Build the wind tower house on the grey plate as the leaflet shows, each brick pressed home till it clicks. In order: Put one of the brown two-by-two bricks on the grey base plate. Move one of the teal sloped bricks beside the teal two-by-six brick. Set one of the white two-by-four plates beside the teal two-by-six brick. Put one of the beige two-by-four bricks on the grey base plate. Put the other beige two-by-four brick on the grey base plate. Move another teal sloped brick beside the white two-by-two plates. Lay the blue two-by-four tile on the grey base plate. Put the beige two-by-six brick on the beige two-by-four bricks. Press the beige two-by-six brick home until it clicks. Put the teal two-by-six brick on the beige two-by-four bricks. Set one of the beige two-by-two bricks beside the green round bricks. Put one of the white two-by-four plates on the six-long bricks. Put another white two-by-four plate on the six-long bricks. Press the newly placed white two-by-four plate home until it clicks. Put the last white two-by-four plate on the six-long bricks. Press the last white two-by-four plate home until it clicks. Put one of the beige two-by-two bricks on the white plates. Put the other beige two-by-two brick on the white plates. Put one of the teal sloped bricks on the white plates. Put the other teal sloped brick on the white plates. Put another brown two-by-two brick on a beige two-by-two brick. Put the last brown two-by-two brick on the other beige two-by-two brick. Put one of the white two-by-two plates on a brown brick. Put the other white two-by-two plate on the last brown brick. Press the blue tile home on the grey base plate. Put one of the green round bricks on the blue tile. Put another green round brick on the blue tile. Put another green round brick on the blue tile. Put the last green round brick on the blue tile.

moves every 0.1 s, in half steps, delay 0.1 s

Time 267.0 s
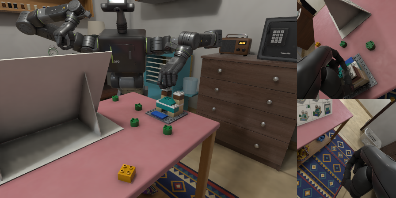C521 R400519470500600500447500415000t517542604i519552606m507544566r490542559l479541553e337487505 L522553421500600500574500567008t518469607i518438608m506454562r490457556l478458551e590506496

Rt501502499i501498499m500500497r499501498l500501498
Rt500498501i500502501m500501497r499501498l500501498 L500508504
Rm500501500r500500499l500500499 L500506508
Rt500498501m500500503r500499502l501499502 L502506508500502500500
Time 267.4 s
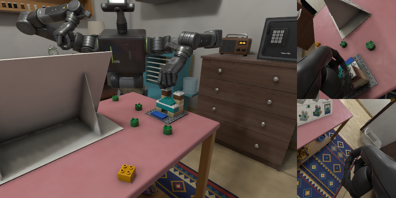C521 R400519470500600500447500415000t518542604i521552606m507544563r490543556l478542551e337487505 L522553421500600500574500567008t518469607i518438608m506454562r490457556l478458551e590506496

Rt500502499i500498499m500499505r500499504l501499503
Rt502510494i502490494l501499503
Rt503517489i503485489m500500501r500500501l500500501 L500504504
Rt503514491i504488491m500501498r500501498l500501498
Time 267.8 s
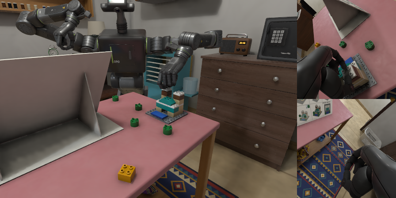C521 R400519470500600500447500415000t518541604i519552606m507544566r490542559l479541553e337487505 L522554422499600500575501566008t518469607i518438608m506454562r490457556l478458551e591507497

Rt502509494i503492494m500500497
Rt501504497i502496497m500500497r500501498 L500512504
Rt500499500i501501500m500500497r500501498l500501498 L500518504
Rt500497501i501503501m500501498r500501498 L500524504
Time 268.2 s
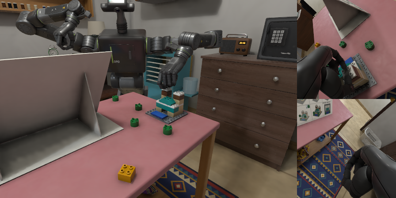C521 R400519470500600500447500415000t518542604i519552606m507544563r490543557l478542551e337487505 L522554422499600500575501566008t518469607i518438608m506454562r490457556l478458551e591507497

Rm500500501r500499500l501499501 L500528502
Rt500501499i500498499m500500504r500498503l501498503 L500526504
Rt501510494i501490494m500499505
Rt503517489i503484489m500500502
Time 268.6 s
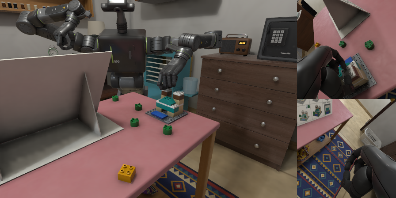C521 R400519471500600500447500415000t518540604i520554607m507544563r490542557l479541552e337487505 L522555422499600499575502566008t518469606i518437607m506454562r490457556l478458551e591507497

Rt502514492i503488492m500501498r500501498l500501499
Rt502509495i503492495m500500497l500501498
Rt501504498i502496498m500500497 L500516504
Rt501499500i501500500m500501497r500501498l500501498 L500504504
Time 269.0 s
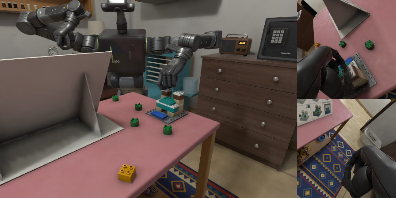C521 R400519470500600500447500415000t517542604i519552606m507545564r490543557l478541552e337487505 L522555422499600499575502566008t518469606i518437607m506454562r490457556l478458551e591507497

Rt500497501i500503501m500501498 L500498504t500495498i501505498
Rm500500502r500500501l500500501 Lt500500499i500500499
Rm500499504r500499503l501499503 Lt500501499i500499499
Rt501507497i501493497m500499505r500498504l501498504 Lt500502500i500498500
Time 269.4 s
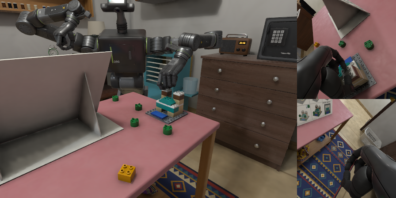C521 R400519470500600500447500415000t518540604i520554607m507545562r490543555l478542550e337487505 L522555422499600500575500566008t518469606i518438607m506454562r490457556l478458551e591507497

Rt502515492i503486492l501499502 Lt500503501i500498500
Rt503517489i504484489m499500500r499500499l500500499 Lt500502500i500498500
Rt502512493i503489493m500500497r500501497 Lt500502500m500501505r500500503l500501501
Rt501507496i502493496l500501498 Li499498501m500502507r500501504l500502505
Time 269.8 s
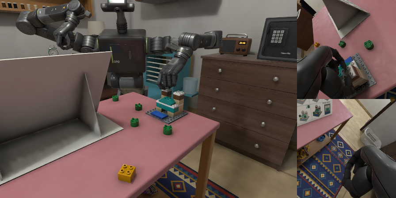C521 R400519470500600500447500415000t517542604i519552606m506544566r490541559l479541553e337487505 L522554422499600500575500566012t518472606i518435607m506454562r490457556l478458551e591507497

Rt501502499i501498499m500500497r500501498l500501498 L500492500t499501500m500501508r500504505l500501504
Rt500497501i500502501m500501497r499501498l500501498 L500478500m500501507r500502505l501501506
Ri497503501m500501500r499501499l500501500 L498476502r500499504
Rm500500503r500500502l501499502 L498488502m500500503r500499503l501501504
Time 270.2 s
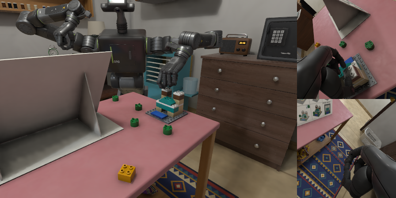C521 R400519470500600500447500415000t518541604i521553607m506545562r490543556l478542550e337487505 L522552422500600500575500566013t517473606i517433608m506456571r490460562l478460556e591507497

Rt500503498i500497498m500499505r500499504l501498503 Lr500500502l500500502
Rt502511494i502490494 Lr500501502
Rt503518489i503484489m500500501r500500501l500500501 L500502502
Rt503515491i504487491m500500497r500501497l500501498 L500498502
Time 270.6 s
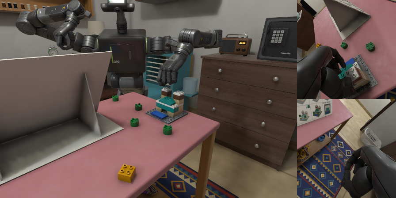C521 R400519470500600500447500415000t517541604i519553606m506544566r490542559l478540553e337487505 L522551422499600500575500566013t517473606i517433608m506456574r490459565l478461559e591506497

Rt501509495i502492495r500501497 L500482502e498484496
Rt501504498i502496498m500500497 L500468502
Rt500499500i501500500m500501497r500501498l500501498 L498474502
Rt500497501i500502501m500501499l500501499
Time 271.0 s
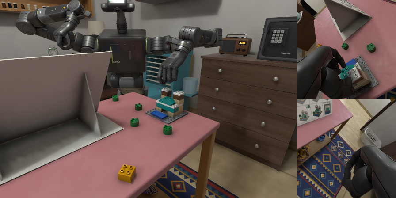C521 R400519470500600500447500415000t517542604i519552606m507544563r490543556l478541551e337487505 L522548422500600500575500566014t517473606i517433608m506456574r490459566l478461559e590504497

Ri499502501m500500502r500499501l501500501
Rm500499504r500498503l501499503
Rt501507496i501494496m500499505r500498504l501498504
Rt502515491i502487491m500500502l500499502 Lt500501501i500499502m500500501
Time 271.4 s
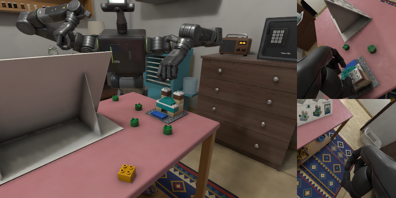C521 R400519470500600500447500415000t517539605i520554607m506544564r490542557l478541551e337487505 L522546422499600500575500566014t517473606i517433608m506456574r490459566l478461559e590504497

Rt503517489i503484489m500501500r500501499l500500499 Lt501506510i499491511m499499511
Ri503486490m500501498 Lt500519517i501478517m498487534
Rt503515490m500500497r500501498l500501498 Lt499530516i505468513m499459547
Rm500500498r500501498 Lt500531507i504475505m501446538
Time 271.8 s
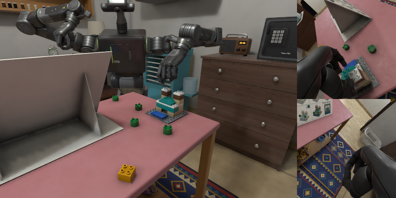C521 R400519470500600500447500415000t517542604i519552606m507545565r490542558l478541552e337487505 L522546422500600500575500566027t518481616i516422620m505455589r490459566l478461559e590504497

Rt503514490i504487490 Lt499520500i505488500m502452516
L500500502t498509498i503494499m502473502
Rt503513489m500500499
Ri504488490
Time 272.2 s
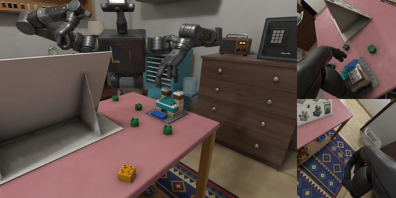C521 R400519470500600500447500415000t517542604i519552606m507545563r490543556l478541551e337487505 L522546422500600500575500566096t516511623i522396625m506398626r490459566l478461559e590504497

Rt503511491i504490492m500501498r499501498l500501499
Rt502507495i503494496m500501497l500501498
Rt501502498i502498499r500501498 Lt500494502i500502501m500501500
Rt500497500i500503501m500501498r500501498l500501498 L494488488500506498500t500490501i500505501m500505500
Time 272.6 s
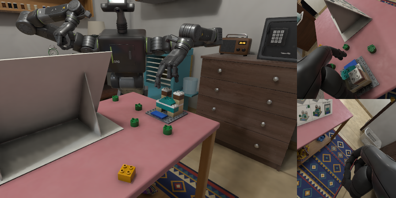C521 R400519470500600500447500415000t518542603i523551605m507546561r490544555l478542550e337487505 L522546422499600500575500566096t515512623i523394624m507394625r490459566l478461559e590504497

Rt499496501i496505502m500500501r500500501l501500501 L483474472502516498500t500491501
Rm500499504r500499503l501499503 L464482439500538498500i501504500m500505500
Rt501504498i500496498m500498506r500498505l501498504 L448506407500556500500t500495500i501500499m500505500
Rt502513494i502488493 L446518405500558500500t500494500i501498498m500505500
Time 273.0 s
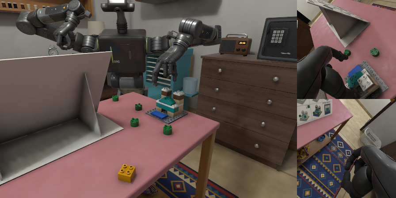C521 R400519470500600500447500415000t517538604i520556607m507545562r490543556l478542551e337487505 L518543413501600500586499552085t515502624i523404627m507400625r490459566l478461559e586502489

Rt503518490i503484489m500500501r500500501 L456518425500546500500t500494500i500496498m500505500e420506412
Rt502514492i503487492m500501498r500501498l500501499 L477508459498528500500t500494500i500496498m500505500e449500451
Rt502510495i503491495m500500497l500501498 L492502486t500495500i500496498m500505500
Rt501505497i502495497m500500497r500501498 Lt500495500i500491498m500505500
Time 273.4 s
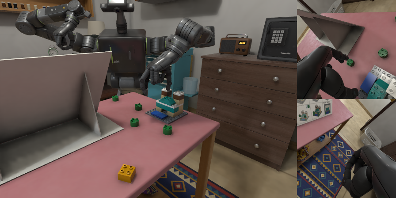C521 R399519470500600500447500415000t517542603i519552606m507545564r490543557l478542552e337487505 L510545400501600501597499526073t515494624i523405627m507406625r490459566l478461559e570503471

Rt501500500i501500500m500501497r500501498l500501498 L500502502498500500500t500495500m500505500
Rt500497501i500503501r500501498 Lt500496500m500505500
Rm500500502r500499500l501499501 Lt500496500m500505500
Rm500499505r500498503l501498503 Lt500496500m500505500
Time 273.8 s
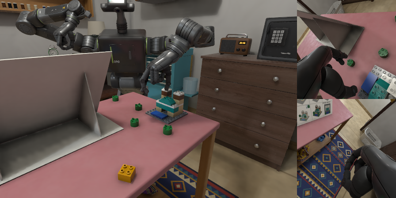C521 R400519470500600500447500415000t517540604i520554607m507546561r490544555l478543550e337487505 L510545400501600500597499525068t515489624i523399626m506413625r490459566l478461559e570503471

Rt501505497i501495497m500498506r500498504l501498504 Lm500505500
Rt502513493i503487493m500499503 Lt500497500m500505500
Rt503517489i503484489m499500500r499500500l500501500 L502500504m500505500
Rt502513493i503488493m500500497r500501497l500501498 Lt500498500m500505500
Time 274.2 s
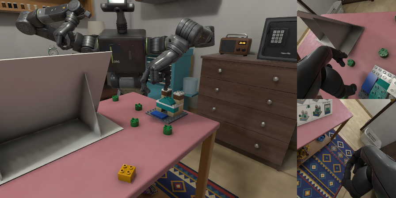C521 R400519470500600500447500415000t517542603i519552606m507544566r490542559l478540554e337487505 L510545400501600500597499525062t515485624i523398626m506419625r490459566l478461559e570503471

Rt502508495i502492495 L500500504t500498500m500505500
Rt501503498i501497498m500500497l500501498 Lt500498500m500505500
Rt500498501i500501501m500501497r500501498l500501498 Lt500498500m500505500
Rt500497501i500502501m500501499r499501499l500501499 Lt500498500m500505500
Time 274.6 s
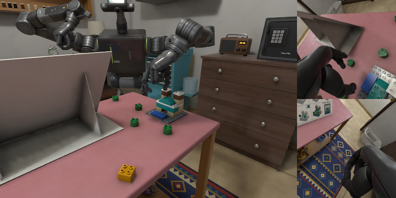C521 R400519470500600500447500415000t517542604i519552606m507544563r490543556l478542551e337487505 L510545400501600500597499525057t515483624i523398626m506424625r490459566l478461559e570503471

Rt500498501i500502501m500500502r500500501l501499501 Lt500498500m500505500
Rt501503498i501497498m500499505r500499504l501498503 Lt500498500m500505500
Rt502511493i502490493 Lt500498500m500505500
Rt503517489i504484489m500500501r500500501l500500501 Lt500498500m500505500
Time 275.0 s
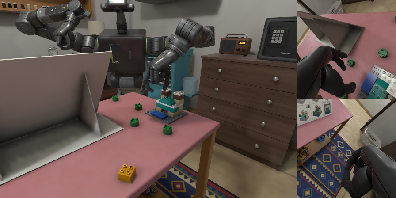C521 R400519470500600500447500415000t518541604i520553606m506544565r490542558l478541552e337487505 L510545400501600500597499525051t515481624i523398626m506431625r490459566l478461559e570503471

Rt502513492i503488492m500501497r500501497l500501498 Lt500498500m500505500
Rt501509495i502492495m500500497r500501497 Lt500498500m500505500
Rt501504498i502496498m500500497l500501498 Lt500498500m500505500
Rt500499500i500501500m500501497r499501498l500501498 Lt500497500m500505500
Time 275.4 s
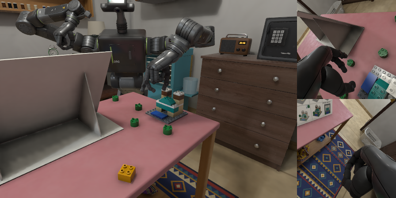C521 R400519470500600500447500415000t517542604i519552606m506544563r490543556l478541551e337487505 L510545400501600500597499526046t515479624i523398626m506438625r490459566l478461559e570503471

Rt500497501i500503501m500501499l500501499 Lm500505500
Rm500500502r500499501l501499502 Lt500497500m500505500
Rm500499504r500498503l501499503 Lt500497500m500505500
Rt501508496i501493496m500499505r500498504l501498504 Lt500497500m500506500
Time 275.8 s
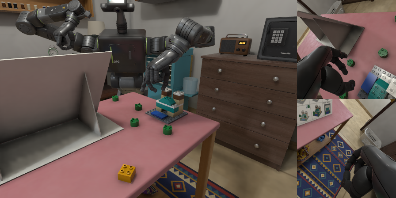C521 R400519470500600500447500415000t517539604i520554607m506545562r490543555l478542550e337487505 L510545400501600500597499525040t515476624i523398626m506443626r490459566l478461559e570503471

Rt502515491i503486491m500500503l501499502 Lt500497500
Rt503517489i503484489m500501500r500501500l500500499 Lt500497500
Rt502511494i502490494m500500497r500501497 Lt500497500
Rt502507497i502494497m500500497l500501498 Lt500497500
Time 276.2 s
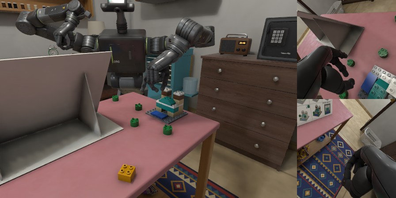C521 R400519470500600500447500415000t517542604i519552606m507545566r490542558l478541553e337487505 L510545400501600500597499525034t515472624i523398626m506449626r490459566l478461559e570503471

Rt501502499i501498499m500500497r500501498l500501498 Lt500497500
Rt500497501i500502501m500501497r500501498l500501498 Lt500497500
Rm500501500r500501500l501500500 Lt500497500
Rm500500503r500499502l501499502 Lt500497500
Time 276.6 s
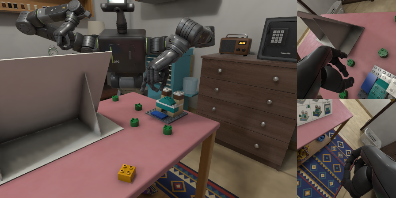C521 R400519470500600500447500415000t518541604i520553607m507545562r490543555l478542550e337487505 L510545400501600500597499525030t515469624i523398626m506449626r490459566l478461559e570503471

Rt500504498i500496498m500499505r500499504l501499503 Lt500497500
Rt502512493i502489493r500499503 Lt500497500
Rt503518489i503484489m500500501r500500501 Lt500497500
Rt502513492i503488492m500500497r500501497l500501498 Lt500497500
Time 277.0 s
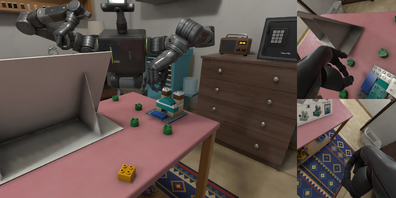C521 R400519470500600500447500415000t517542604i519552606m507544566r490542559l479541553e337487505 L510545400501600500597499525026t515465624i523398626m506449626r490459566l478461559e570503471

Rt502508495i502492495r500501497 L502510504502504498500t500497500
Rt501503498i501496498m500500497 L504532506508514494500t499497500
Rt500498500i500501500m500501497r500501498l500501498 L506562508516524488500t499497500
Rt500497501i500502501m500501499l500500499 L508588510522534483500t500497500
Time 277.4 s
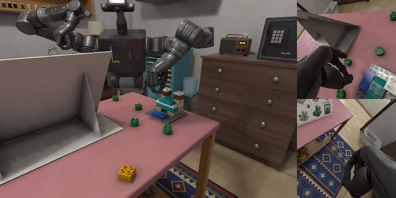C521 R400519470500600500447500415000t517542604i519552606m507544563r490543556l478542551e337487505 L511549401503600504598496519023t515461624i523398626m506449626r490459566l478461559e569504470

Ri500502501m500500502r500499501l501499501 L510594510522534483500t500496500e449528461
Rt501501499i501499499m500499505r500498504l501499503 L506580508514524488500t500499499i500499500m500502499
Rt502510494i502491494l501499503 L504556506506510494500t501488495i500506501m499507496r500500499l501500499
Rt503517489i503485489m500500502r500500501 L502540506502504498500t500498500i501502500m500501500r500500501l501500500
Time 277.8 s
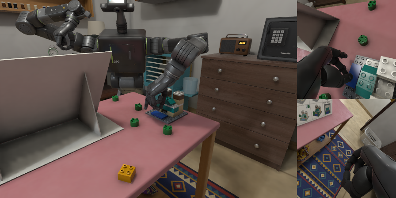C521 R399519470500600500447500415000t518540604i520553606m507544565r490542558l479541552e337487505 L513566402515598514599485499020t515459624i523398625m506449625r490459566l478461559e561510463

Rt502515491i503487491m500501498r499501498l500501499 L502530502i501503499
Rt502510495i503491495m500500497l500501498 L500528500i500502499r500500501l500500501
Rt501505497i502495497m500500497r500501497 L502528500i500504500
Rt501500500i501500500m500500497l500501498 L502534502i500505500
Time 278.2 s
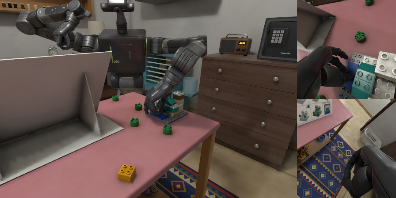C521 R399519471500600500447500415000t518542604i519552606m507545564r490543557l478542552e337487505 L513570403515598514599485498017t516459625i524404625m506452624r490460566l479461560e560513462

Rt500497501i500502501m500501498r500501498 L504538502i500505500
Rm500500501r500500501l500500501 Li500504500
Rm500499504r500499503l501499503 Li500505500
Rt500506497i501494497m500499505r500498504l501498504 Li500505500
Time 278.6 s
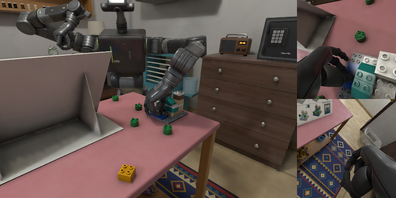C521 R399519471500600500447500415000t518540605i519554607m507545563r490543556l478542551e337487505 L512571403515598513599485499014t516460625i524409625m506453623r490460566l479461560e560514462

Rt502514492i503487492r500499502l501499502 Lt499498499i500505500
Rt503517489i504485489m500501500r500500499l500500499 Li500505500
Rt502512492i502489492m500500497r500501497 Li500505500
Rt502508496i502493496m500500497l500501498 L506532502i500505500
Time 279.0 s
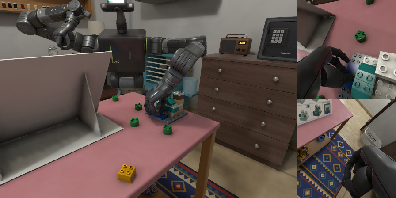C521 R399519471500600500447500415000t517542604i519552606m507545566r490542558l478541553e337487505 L512571403515598513599485499011t517460625i524416625m506453623r490460566l479461560e560514462

Rt501503498i501498498m500500497r500501498l500501498 L506520502t499490497i500503500m500500501r500500499l500500499
Rt500498501i499502501m500500497r500501498l500501498 L504504502r500500498l500500498
Rt499497501i498503501m500501499r499501499l500500499 L504484502r500500497e500482502
Rm500500502r500499502l501499502 L502466504i500503500l500500498
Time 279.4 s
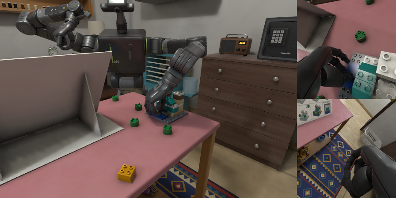C521 R399520470500600500447500415000t518541604i520553607m507544562r490543555l478542550e337487505 L512571402516598514599484498007t517457624i524417625m506453624r490460565l479461559e559514461

Rt500501499i500498499m500500505r500499504l501499503 L498454506t499493498m500501499
Rt502510494i502490494m500499504r500499504l501499503 L496456506t499492497i500502500m500502498r500500499
Rt503517489i503484489m500500502r500500501 L498474502t498502501m500498501r500500503l500500502
Ri504486491m500501498r500501498l500501499 L500492500t498502501i500505500r500500503
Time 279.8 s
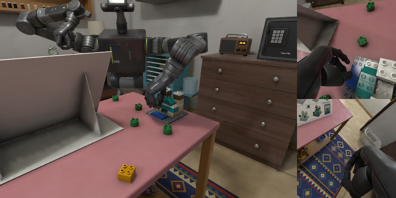C521 R399519470500600500447500415000t517541604i519553606m507544566r490542559l479541553e337487505 L512563403515598514599485498004t517454624i524420625m506451624r490460563l478461557e560510462

Rt502510494i503491495m500500497l500501498 Li500505500
Rt501505497i502496497m500500497r500501497 Li500505500
Rt501500500i501500500m500500497l500501498 Li500505500
Rt500497501i500503501r499501498 Li500505500
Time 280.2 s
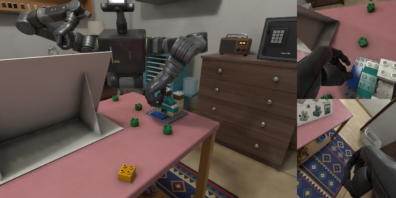C521 R399519470500600500447500415000t518542604i520552606m507544563r490543556l478542551e337487505 L512562403515598514599485498004t517457625i524426625m506450625r490460566l478461559e560509462

Rm500500501r500500501l500500501 Li500505500
Rm500500504r500499503l501498502 L500504502i500505500
Rt501506497i501494497m500499505r500498504l501498503 Li500505500
Rt502514492i503487492r500499502 Li500505500
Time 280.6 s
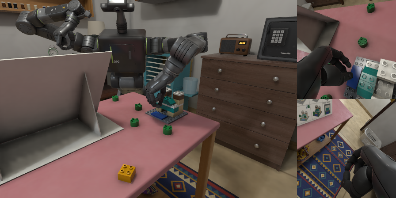C521 R399519470500600500447500415000t517539605i520554607m507545564r490543558l478541552e337487505 L512562403515598514599485498001t517457625i524432626m506450625r490460566l478461559e560509462

Rt503517489i504484489m499500500r500500499l500501500 Li500505500
Rt502512493i503489493m500500497r500501497l500501498 Li500505500
Rt502507496i502494496 Li500506500
Rt501503499i501498499m500500497r500501498l500501498 L500492502500498500500i500506500
